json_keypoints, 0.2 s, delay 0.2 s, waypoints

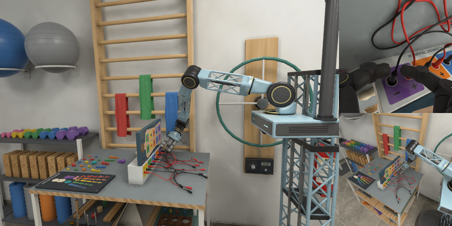R 739 -348 857, 49 37 -79, -1 91 42, 15, tips 0 -20 158, 30 124 158, 0 18 161, -30 124 158. Camera 542 1210 1394, 10 -98 -15, -99 -10 -4
{"arm": {"points": [680.3, -392.2, 952.0, 739.0, -363.5, 849.8, 738.5, -331.7, 864.5], "thumb": [0.0, -20.4, 158.0], "index": [30.3, 124.0, 157.6], "middle": [0.0, 17.9, 160.6], "ring": [-30.3, 124.0, 157.7]}}

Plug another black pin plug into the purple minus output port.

{"arm": {"points": [680.4, -392.6, 951.6, 739.2, -363.6, 849.5, 738.6, -331.8, 864.3], "thumb": [0.0, -20.3, 158.2], "index": [30.3, 125.0, 156.7], "middle": [0.0, 18.3, 160.7], "ring": [-30.3, 124.3, 157.3]}}
